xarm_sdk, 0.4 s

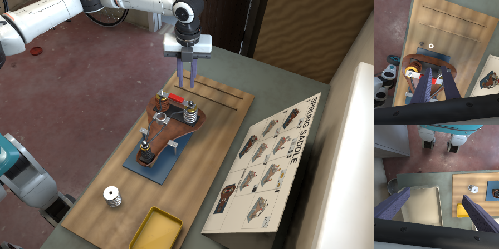R 342 -6 389, 0 0 -100, 0 100 0, 128. L 360 621 191, 1 -1 -100, 81 58 0, 24. Base. Camera 746 100 870, -34 47 -81, 79 61 2
right.set_servo_cartesian([342.1, -6.3, 388.8, 180.0, 0.0, -180.0])
right.set_gripper_position(850)
left.set_servo_cartesian([359.9, 621.3, 191.3, 180.0, 0.5, 125.8])
left.set_gripper_position(157)
base.move(0.0, 0.0, 0.0)

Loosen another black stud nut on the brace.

right.set_servo_cartesian([342.1, -6.1, 388.8, 180.0, 0.0, -180.0])
left.set_servo_cartesian([387.9, 600.0, 190.8, 179.7, 0.1, 75.2])
base.move(-0.2, 0.0, 0.0)
